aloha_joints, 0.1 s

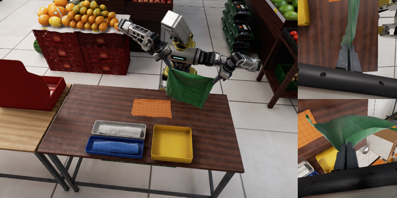R joints 152 39 -113 113 -27 56 47, 320 -13 362, 8 61 -79, -27 78 57, 2. L joints 136 77 -99 111 -48 103 -46, 318 285 310, 3 -40 -92, -100 1 -3, 2. Torso joints 338. Base. Camera 1373 213 1159, -65 -23 -72, -34 94 0
[2.381, 1.352, -1.724, 1.933, -0.841, 1.795, -0.796, 0.02, 2.661, 0.676, -1.978, 1.977, -0.478, 0.975, 0.815, 0.02, 0.338, 0.000, 0.000, 0.000]

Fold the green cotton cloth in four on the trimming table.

[2.476, 1.255, -1.777, 1.889, -0.842, 1.874, -0.749, 0.00, 2.654, 0.721, -1.983, 2.058, -0.525, 0.905, 0.955, 0.00, 0.340, 0.000, 0.000, 0.000]
